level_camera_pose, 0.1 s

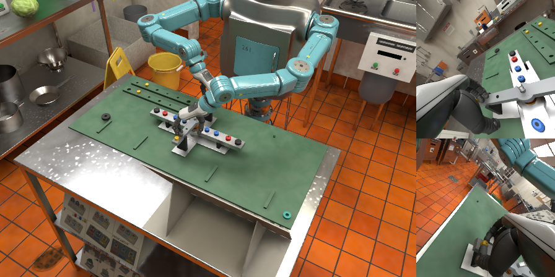R 23 886 1118, 0 100 -5, 72 -3 -69, 3, tips 19 33 106, 18 58 108, 7 45 63. L -53 870 932, -1 100 0, 100 1 1, 49, tips 15 -15 124, 21 -79 125, 4 -79 125. Base. Camera 978, 1 70 72, 100 -1 0
R506721529500600495572497431003t500500500i500500500m500500500 L487718483499600500600501501049t500500500i500500500m500500500 B500500500

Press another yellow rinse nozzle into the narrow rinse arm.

R506722529499600496572498431000t502521487i505479486 L487718483500600500600500501048t500501500i500501501m500501501
